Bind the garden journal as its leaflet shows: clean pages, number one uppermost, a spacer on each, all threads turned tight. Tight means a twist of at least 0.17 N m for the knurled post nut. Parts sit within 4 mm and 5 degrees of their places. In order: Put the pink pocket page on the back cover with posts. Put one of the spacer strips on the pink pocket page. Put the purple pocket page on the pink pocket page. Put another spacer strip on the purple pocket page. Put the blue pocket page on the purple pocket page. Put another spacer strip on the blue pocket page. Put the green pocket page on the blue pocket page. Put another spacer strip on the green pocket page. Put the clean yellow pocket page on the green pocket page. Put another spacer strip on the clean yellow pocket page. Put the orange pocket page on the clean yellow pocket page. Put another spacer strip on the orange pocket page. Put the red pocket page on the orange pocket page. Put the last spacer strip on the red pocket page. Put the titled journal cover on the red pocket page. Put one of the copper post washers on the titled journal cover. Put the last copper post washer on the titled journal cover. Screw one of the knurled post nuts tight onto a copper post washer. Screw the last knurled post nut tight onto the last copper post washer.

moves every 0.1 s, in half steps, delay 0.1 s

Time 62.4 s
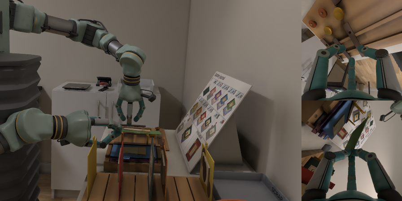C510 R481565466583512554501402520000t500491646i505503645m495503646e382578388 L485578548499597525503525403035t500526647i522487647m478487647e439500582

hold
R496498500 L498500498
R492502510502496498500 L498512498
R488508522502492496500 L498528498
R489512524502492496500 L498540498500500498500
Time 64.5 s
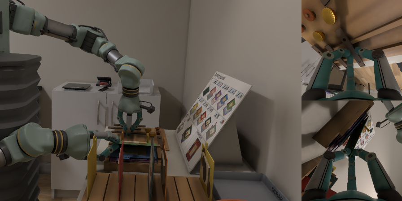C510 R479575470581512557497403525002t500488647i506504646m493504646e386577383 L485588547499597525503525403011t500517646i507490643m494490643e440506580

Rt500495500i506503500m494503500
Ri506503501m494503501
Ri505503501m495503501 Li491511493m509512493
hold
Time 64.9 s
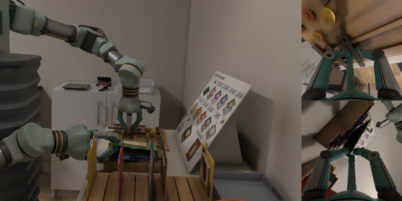C510 R479576470581513557497403525013t500483646i511506646m488506646e386577383 L485588547499597525503525403011t500517645i506490643m494490643e440506580

R498498500
Lt500487494i492511493m508511493
Lt500488495i492510494
R492500492500498502500 Li493510494m507510494
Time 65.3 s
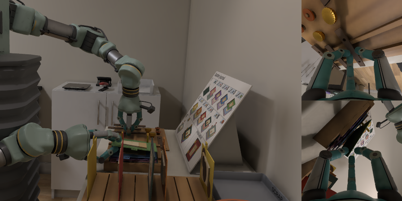C510 R479576470581513557497403525017t500482646i514508646m486508647e386577383 L485588547499597525503525403010t500517645i506490643m494490644e440506580

R484504484498496504500 L498496498
R477508477496494506500 L498484498t500488495
R473510475494492508500 L498468496t500489495i494509495m506510495
R467502473494492508500 L498452496i495509495m505509495
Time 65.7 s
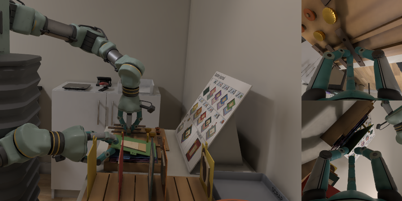C510 R477577468580516559499404527017t500482646i514508646m486508647e386576380 L486587547500597525503525403011t500518646i506491644m494491644e440506580

R461490471492490510500 L498444492
R467464477490488504500 L500440492t500490496i495508496
R482440484488484494500t500501500 L500438490m505509496
R498430492486478484500 L500440484i496508496
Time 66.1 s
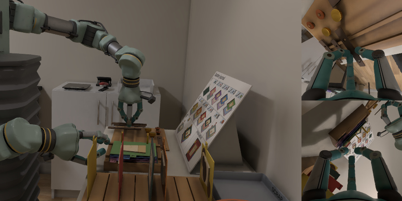C510 R471574464575522562501405532017t500482646i514508646m486508647e387572370 L486578546500597525503525403011t500518646i506491644m494491644e440501581

R504434496482472478500 L502442478m504508496
R506438496479468474500 L503452466502500502500
R506442496477468475500 L505460456t500491496m503508496
R506442494477468475500 L505472446504500502500i497507497
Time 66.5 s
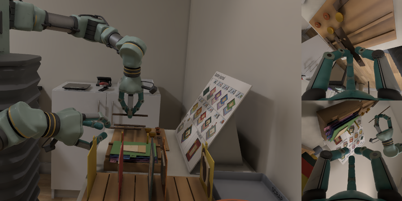C510 R471563463567520572484410541017t500483646i514508646m486508647e402565359 L486569542499597525503525403011t500518646i506491644m494491644e442495580

R506444492477468475500 L505484442504500500500
R504448484479466472500 L507492440506500500500
R503456472479466472500 L507496440t500490496i496508496m504508496
R503466454479466474500 L507496438504500500500
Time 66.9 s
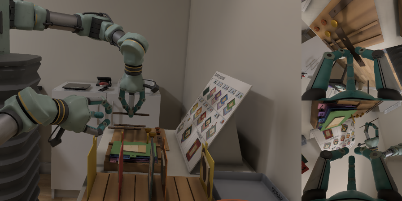C510 R472554462555521581462420547017t500483646i514508646m486508647e418553349 L488566532499596528503528404011t500518646i507491644m494491644e448493573

R503474436477468475500 L507498440504500500500
R500486414477468475500 L507498438504500500500e537508443
R500494398477468475500 L507498440504500500500e533510445
R500500394479468474500 L507498442504500500500
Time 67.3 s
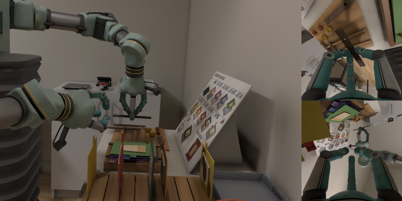C510 R472551450542525587441434547017t500483646i514508646m486508647e424531335 L489566522499595530503530405011t500518646i507491644m494491644e454493564

R500498402481470476500 L507496446504500500500
R498500412481472476500e495384466 L507498448504500500500
R498498422481470476500e493408476 L507498448504500500500
R496500430479468476500e490430482 L507498446504500500500
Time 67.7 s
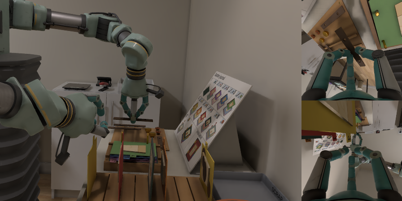C510 R473551433531530590425450542017t500483646i514508646m486508647e423507325 L491566512498594533503533406011t500518646i507491644m494491644e459494555

R497498442477468477500e492448488 L507498442504500500500
R497496452475468475500e494466494 L507498442504500500500
R497494460475468475500e500474498 L507498442504500500500
R497494464475468475500 L505502448504500500500
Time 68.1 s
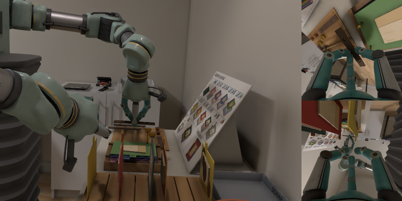C510 R472551423519538591411467532017t500483646i514508646m486508647e420497322 L492566502498594535503535406011t500518646i507491644m494491644e463494545

R497492466477466475500 L505510458
R499492466477466475500 L501516472
R499490466477466473500 L500514484
R499492468477468473500 L500508494
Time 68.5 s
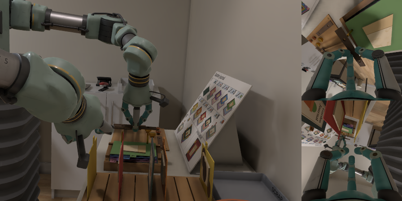C510 R472551416507548587403484517017t500483646i514508646m486508647e419493322 L493568495498593537503537407011t500518646i507491644m494491644e466496536

R497494468477470475500 L498502498
R497502472482474478500
R496516482488482484500
R496526492492488492500
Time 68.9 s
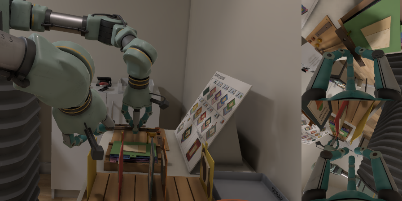C510 R471551411501558582400500501017t500483646i514508646m486508647e419492322 L493569494498593537503537407011t500518646i507491644m494491644e466497535

R498526498496494496500 L498498502
R498516500
hold
hold
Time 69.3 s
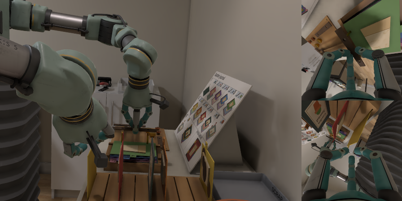C510 R471555410499560580400503497017t500483646i514508646m486508647e420492322 L493569494498593537503537407011t500518646i507491644m494491644e466497535

hold
R498496502
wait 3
R498496504 L498498504
hold
hold
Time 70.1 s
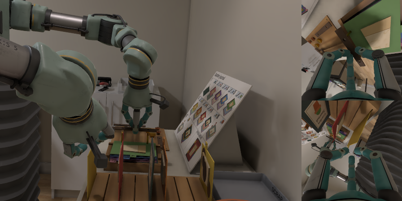C510 R471555410499560580400503497017t500483646i514508646m486508647e421492322 L493569494498593537503537407011t500518646i507491644m494491644e466497535

R496496504
hold
hold
R498510502 L496502504
R498524500 L496506506498502498500
